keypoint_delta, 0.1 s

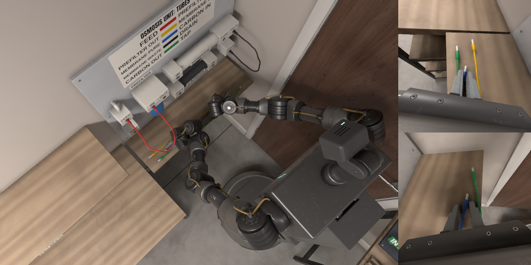R 158 1445 672, 33 73 60, 87 1 -49, 23. L -150 1441 381, -61 73 -33, -47 1 89, 9. Base. Camera 2321, 1 95 31, 100 -1 0

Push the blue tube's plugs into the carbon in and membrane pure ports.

R503503507500500500500500500 L498505501504502495496503511 B500500500
